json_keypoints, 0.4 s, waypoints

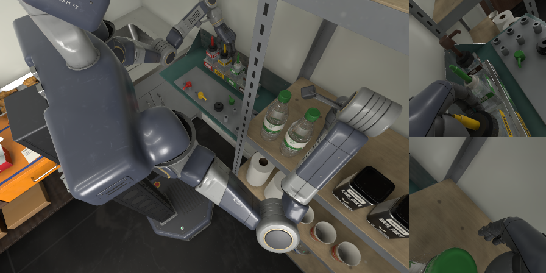R 494 -356 1230, 0 0 -100, 94 34 0, 96, tips 15 -12 123, 21 106 124, 4 106 125, -13 107 122, -28 104 102. L 597 250 1040, 0 0 -100, -21 98 0, 38, tips 16 -20 124, 24 -74 125, 6 -73 125, -10 -41 57, -22 -41 52. Base. Camera 59 -432 1744, 23 43 -87, 82 -57 -7
{"right": {"points": [494.1, -356.0, 1349.9, 439.0, -375.6, 1230.1, 548.2, -336.5, 1229.6], "thumb": [14.9, -12.0, 123.1], "index": [21.1, 105.6, 124.2], "middle": [3.9, 106.3, 125.3], "ring": [-12.6, 106.7, 121.6], "little": [-28.1, 104.4, 102.2]}, "left": {"points": [596.1, 249.5, 1160.1, 590.5, 278.1, 1040.2, 602.5, 221.4, 1040.1], "thumb": [15.7, -20.3, 124.0], "index": [23.9, -73.8, 125.2], "middle": [5.7, -72.7, 124.8], "ring": [-9.8, -41.5, 57.5], "little": [-21.6, -41.0, 52.4]}, "base": [0.0, 0.0, 0.000]}

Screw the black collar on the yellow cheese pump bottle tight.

{"right": {"points": [493.5, -355.8, 1350.1, 438.4, -375.4, 1230.4, 547.6, -336.5, 1229.9]}, "left": {"points": [595.7, 249.8, 1160.4, 591.3, 271.3, 1040.4, 598.5, 228.5, 1040.3], "thumb": [14.7, -33.3, 122.0], "index": [22.9, -65.8, 124.2], "middle": [6.7, -65.7, 123.8], "ring": [-10.2, -42.7, 55.6], "little": [-21.5, -41.8, 50.7]}, "base": [0.1, 0.1, 0.000]}
